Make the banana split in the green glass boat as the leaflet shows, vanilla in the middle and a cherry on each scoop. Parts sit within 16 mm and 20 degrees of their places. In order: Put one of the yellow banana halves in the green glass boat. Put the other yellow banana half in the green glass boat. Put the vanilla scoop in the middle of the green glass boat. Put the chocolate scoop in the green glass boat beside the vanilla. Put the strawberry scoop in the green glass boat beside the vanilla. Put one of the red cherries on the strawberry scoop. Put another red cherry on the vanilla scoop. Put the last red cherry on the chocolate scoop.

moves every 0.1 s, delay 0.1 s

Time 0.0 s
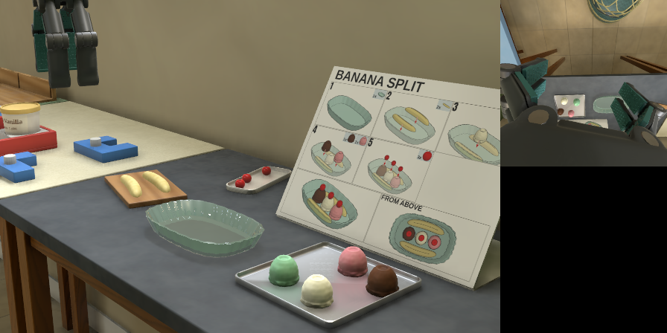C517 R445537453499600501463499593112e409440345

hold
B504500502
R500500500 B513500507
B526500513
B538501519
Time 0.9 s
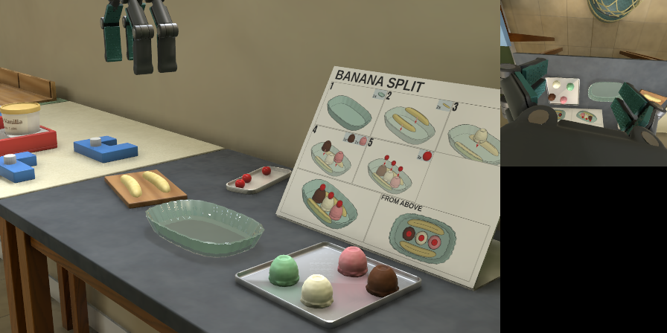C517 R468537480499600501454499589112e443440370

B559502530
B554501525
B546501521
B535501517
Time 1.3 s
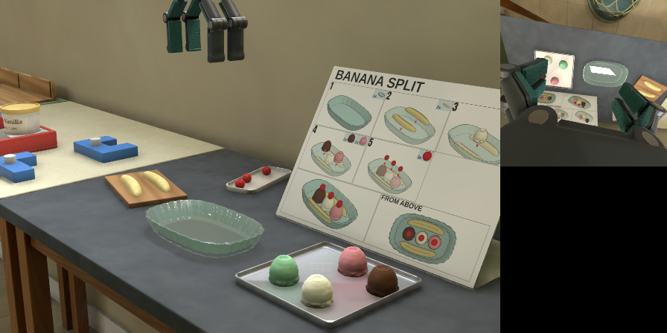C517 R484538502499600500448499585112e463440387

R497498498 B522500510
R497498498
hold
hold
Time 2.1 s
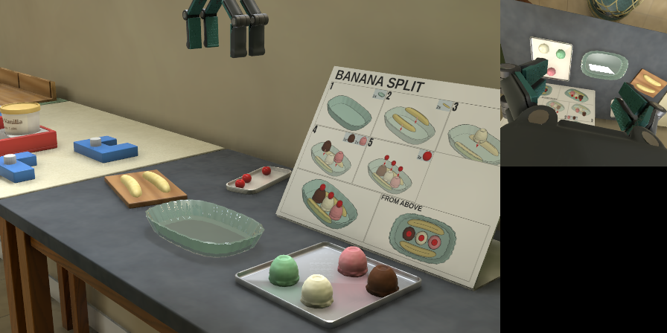C517 R489537509499600500445499584112e474440397

hold
hold
hold
R496504507
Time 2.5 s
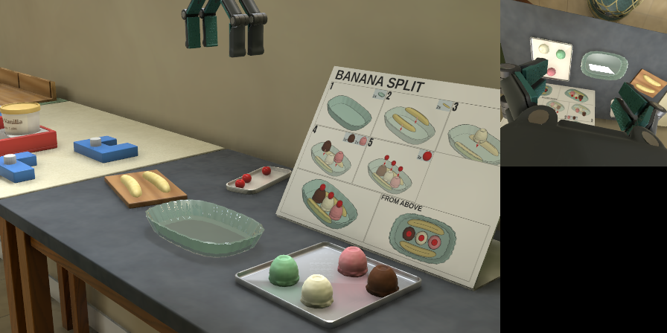C517 R489537509499600500445499584112e474440397

R493509516500500499460
R489514527499498499460
R486518535499495500460e507501539
R484522540500489500460e512507543
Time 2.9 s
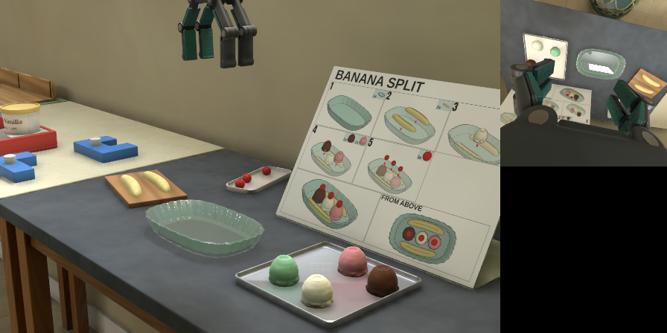C517 R484543519500600499442501582073e475439410

R484524542501484500468e513510545
R482524543501481500500e512512547
R481524545501479500500e512515547
R481525545501479500500e510517548
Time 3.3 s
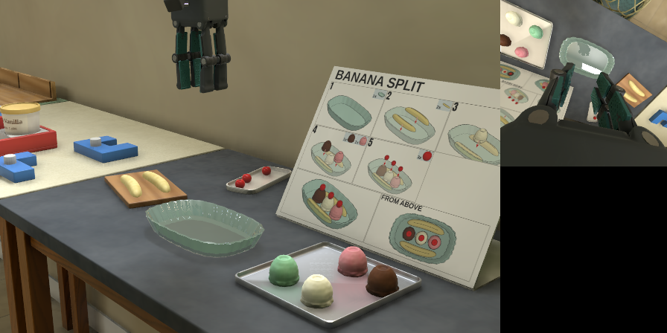C517 R478552535500600499425501567042e479442425

R482525544501479500500e509519547
R482525544501479501500e508521547
R482524545501479500500e506522546
R481524545501479500500e504524546
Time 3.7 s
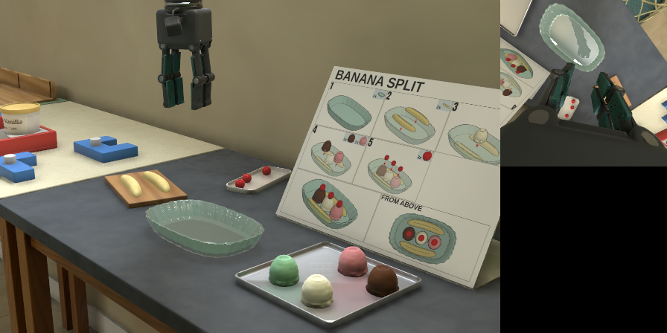C517 R470563555500600499409500540042e483450446

R481524545501479500500e503525546
R482524544501479500500e501526545
R482525544501479500500e499528544
R482525544501479500500e497530543
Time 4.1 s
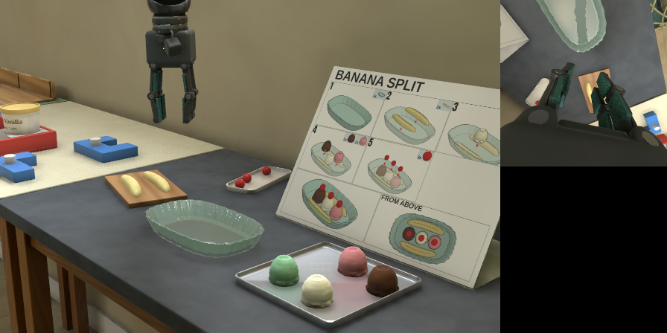C517 R462575576500600499400500506042e483464472

R482524544501479500500e495530542
R483526543501479500500e494531541
R484528542501480500500e493533540
R486530537501481500500e493532535
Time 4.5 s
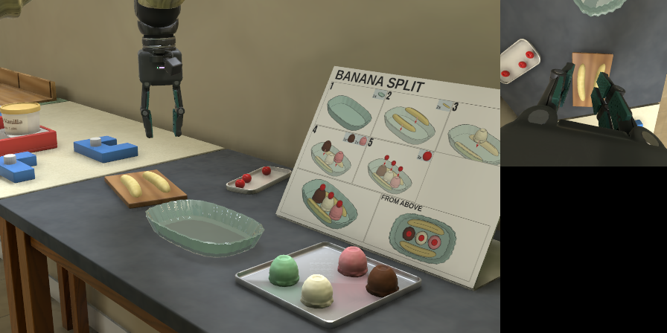C517 R455585593500600499402499479042e482475486

R488530530501483500500e494530529
R492527521501487500500e495525522
R495524514501490499500e497520515
R497518509501494499500
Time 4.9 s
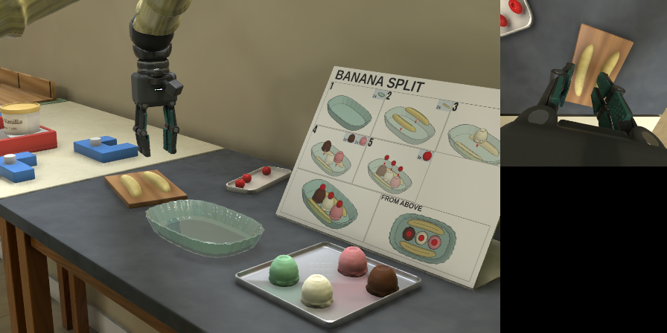C517 R450598604500600499410499457042e479488499

R498513505
R499507502
R500502500501500500500
hold
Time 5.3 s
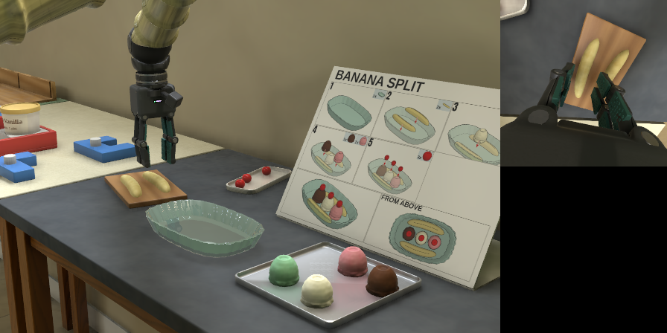C517 R450603606500600500411500454042e478492503

hold
R501507500
R502515499
R502519499
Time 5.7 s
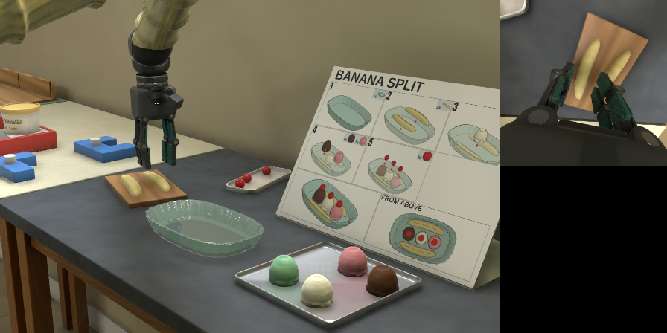C517 R450605606500600500411500454042e478493503

R501518500
R499515500e502511503
R499511500
hold
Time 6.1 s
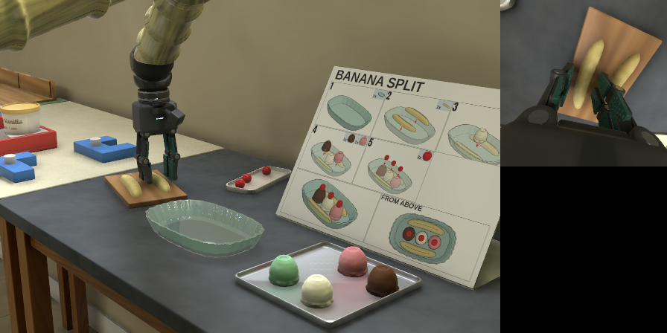C517 R450612606500600500411500454042e479498504

R500501500
R500500500500500500478
hold
hold
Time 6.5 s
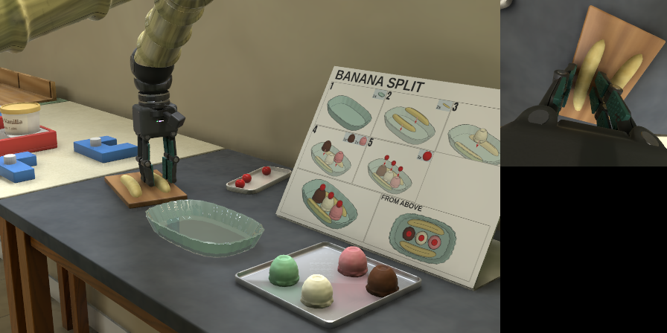C517 R450613606500600500411500454026e479498505

hold
hold
hold
R500490500
R501480498
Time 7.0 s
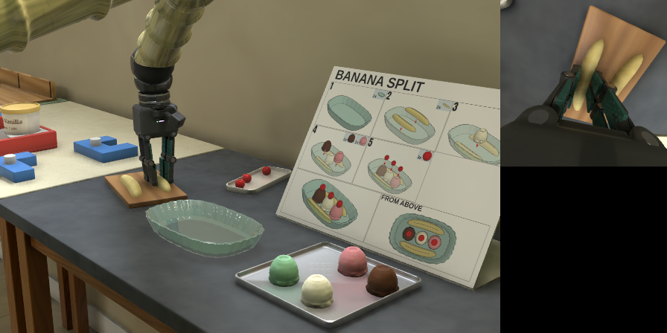C517 R450613606500600500411500454022e479497504

R505472489500499500500
R511471477500498500500e513479474
R519477465500497500500e521481463
R524486456500495500500e524484458
